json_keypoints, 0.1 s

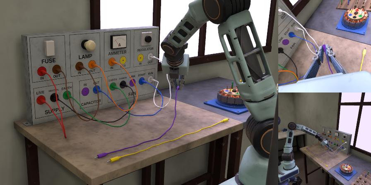R 559 -200 132, 42 -56 -71, -80 -60 0, 10. Base. Camera -421 831 504, 74 -62 -28, -64 -77 2
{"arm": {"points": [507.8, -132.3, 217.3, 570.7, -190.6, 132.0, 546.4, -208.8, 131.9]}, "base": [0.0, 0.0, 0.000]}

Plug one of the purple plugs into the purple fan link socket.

{"arm": {"points": [528.2, -124.3, 225.2, 596.9, -174.7, 140.1, 583.0, -189.2, 139.8]}, "base": [0.1, 0.0, 0.000]}
